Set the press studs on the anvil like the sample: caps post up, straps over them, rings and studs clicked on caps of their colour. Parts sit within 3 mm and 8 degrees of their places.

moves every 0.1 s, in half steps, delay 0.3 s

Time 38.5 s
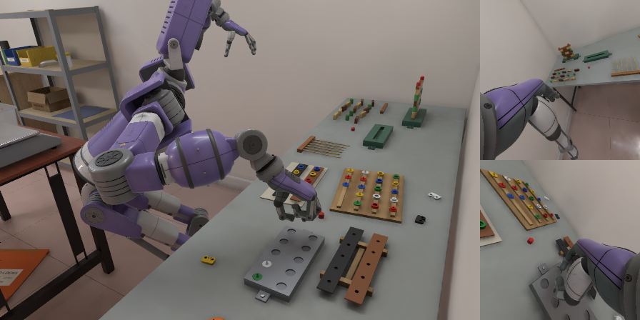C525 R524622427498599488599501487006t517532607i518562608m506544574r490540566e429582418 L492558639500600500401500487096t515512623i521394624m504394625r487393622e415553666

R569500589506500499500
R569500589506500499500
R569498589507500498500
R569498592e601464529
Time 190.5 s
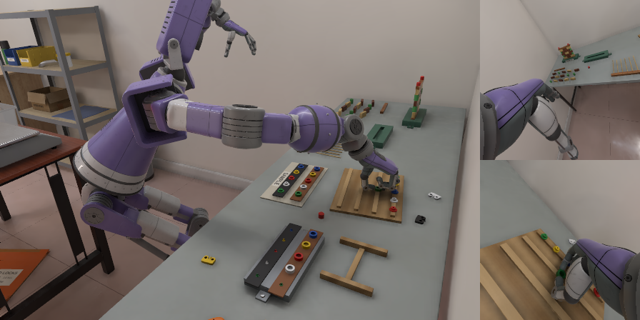C525 R585632468500600500599500488006t518532607i518562608m507543574r490540566e493568442 L492558639500600500401500487096t515512623i521394624m504394625r487393622e415553666

Rm500500497r500500497
Rm500500497r500500497
Rt500502500i500497499
Rm500500498r500501498
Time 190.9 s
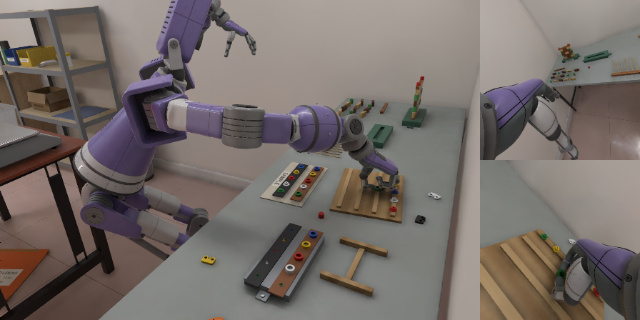C525 R585632468500600500599500488006t518531606i518561608m507543571r490541563e493568442 L492558639500600500401500487096t515512623i521394624m504394625r487393622e415553666

R500494500m500501498
R500486500
R495472496
R487458487
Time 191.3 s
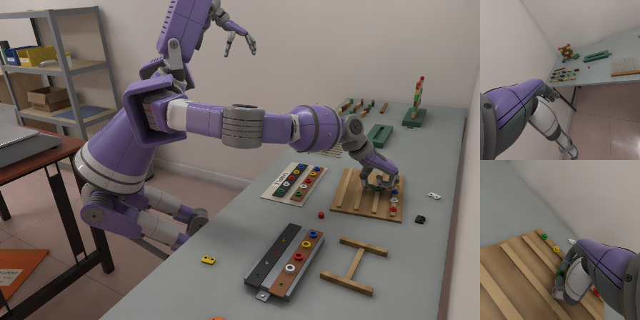C525 R585632468500600500599500488005t518532607i518561608m507543568r490541560e493568442 L492558639500600500401500487096t515512623i521394624m504394625r487393622e415553666

R472456468e468478470
R452466445
R435482428
R428494421
